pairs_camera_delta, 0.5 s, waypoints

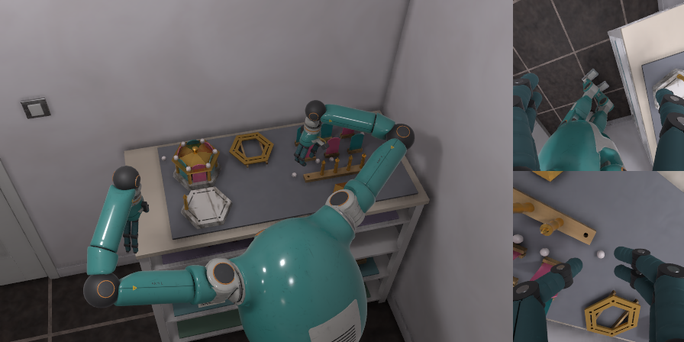R 190 -49 2067, -6 68 73, -71 49 -51, 35, tips 0 -27 145, 12 25 147, -12 26 146. L -359 174 1681, -2 65 76, 16 -74 65, 126, tips 0 75 145, 12 -74 147, -12 -74 147. Base. Camera 1682, 1 -65 -76

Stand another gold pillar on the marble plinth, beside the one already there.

R: position x=+71 y=-10 z=+25 rotation rx=+0.2 ry=+1.1 rz=+0.1 grip=+1 thumb thumb_x=+0 thumb_y=+0 thumb_z=+0 index index_x=+0 index_y=+1 index_z=+0 middle middle_x=+0 middle_y=+0 middle_z=+0 | L: position x=+0 y=+0 z=+0 rotation rx=+0.0 ry=+0.0 rz=+0.0 | base forward=+0 left=+0 turn_left=+0.0
